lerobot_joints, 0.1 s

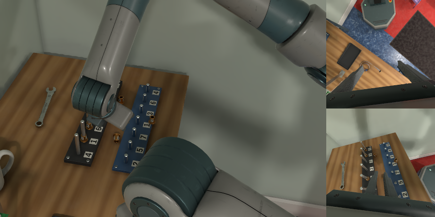R joints -45 133 12 107 103 -82 11, 438 -573 89, -42 -45 -79, -45 86 -24, 21. L joints 105 2 -83 64 -80 103 -116, 666 -67 268, 0 0 -100, 0 100 0, 128. Torso joints 620. Camera 827 114 842, -46 -58 -67, -81 58 6
{"right_j1.pos": -45.1, "right_j2.pos": 133.4, "right_j3.pos": 12.2, "right_j4.pos": 106.7, "right_j5.pos": 103.3, "right_j6.pos": -82.1, "right_j7.pos": 11.1, "right_grip.pos": 16, "left_j1.pos": 104.8, "left_j2.pos": 2.0, "left_j3.pos": -83.0, "left_j4.pos": 64.2, "left_j5.pos": -80.0, "left_j6.pos": 102.6, "left_j7.pos": -115.8, "left_grip.pos": 100, "t1.pos": 620.4}

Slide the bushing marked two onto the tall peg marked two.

{"right_j1.pos": -50.0, "right_j2.pos": 137.0, "right_j3.pos": 13.4, "right_j4.pos": 106.9, "right_j5.pos": 101.9, "right_j6.pos": -83.6, "right_j7.pos": 5.5, "right_grip.pos": 16, "left_j1.pos": 104.8, "left_j2.pos": 2.0, "left_j3.pos": -83.0, "left_j4.pos": 64.1, "left_j5.pos": -79.9, "left_j6.pos": 102.6, "left_j7.pos": -115.9, "left_grip.pos": 100, "t1.pos": 620.3}
